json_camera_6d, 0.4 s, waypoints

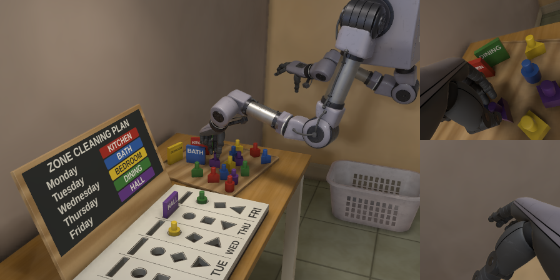R 343 -260 2038, -19 43 88, -69 -70 19, 96, tips 15 -12 123, 26 105 124, 5 106 125, -16 106 122, -40 102 103. L 22 46 1683, 0 93 38, 37 35 -86, 22, tips 15 -29 124, 22 -66 125, 5 -65 125, -11 -40 66, -27 -38 59. Base. Camera 745, 0 -92 -38
{"right": {"position": [0.343, -0.260, 2.038], "rotation": [-0.702, 0.568, -0.429, -0.686, -0.701, 0.194], "gripper": 0.096, "thumb": [0.015, -0.012, 0.123], "index": [0.026, 0.105, 0.124], "middle": [0.005, 0.106, 0.125], "ring": [-0.016, 0.106, 0.122], "little": [-0.040, 0.102, 0.103]}, "left": {"position": [0.022, 0.046, 1.683], "rotation": [0.927, -0.145, 0.346, 0.375, 0.350, -0.858], "gripper": 0.022, "thumb": [0.015, -0.029, 0.124], "index": [0.022, -0.066, 0.125], "middle": [0.005, -0.065, 0.125], "ring": [-0.011, -0.040, 0.066], "little": [-0.027, -0.038, 0.059]}, "base": [0.000, 0.000, 0.000]}

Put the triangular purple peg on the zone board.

{"right": {"position": [0.343, -0.261, 2.038], "rotation": [-0.702, 0.568, -0.430, -0.686, -0.701, 0.194], "gripper": 0.096, "thumb": [0.015, -0.012, 0.123], "index": [0.026, 0.105, 0.124], "middle": [0.005, 0.106, 0.125], "ring": [-0.016, 0.106, 0.122], "little": [-0.040, 0.102, 0.103]}, "left": {"position": [0.022, 0.053, 1.686], "rotation": [0.927, -0.138, 0.350, 0.376, 0.354, -0.856], "gripper": 0.007, "thumb": [0.015, -0.036, 0.124], "index": [0.022, -0.059, 0.125], "middle": [0.005, -0.057, 0.125], "ring": [-0.011, -0.040, 0.066], "little": [-0.027, -0.038, 0.060]}, "base": [0.000, 0.000, 0.000]}
